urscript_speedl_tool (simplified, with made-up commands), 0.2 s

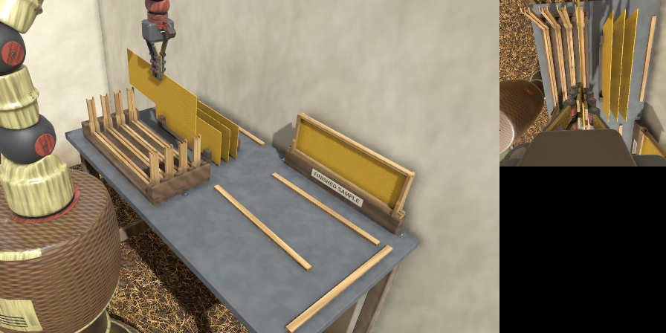R -261 575 1332, -2 100 3, 74 0 67, 2. Base. Camera 895, 5 58 82, 100 -8 0

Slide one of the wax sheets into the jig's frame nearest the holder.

speedl(in_tool([-0.002, 0.000, 0.019, 0.00, 0.00, 0.00]), a=5)
rq_move(255)
set_base([0.000, 0.000, 0.00])
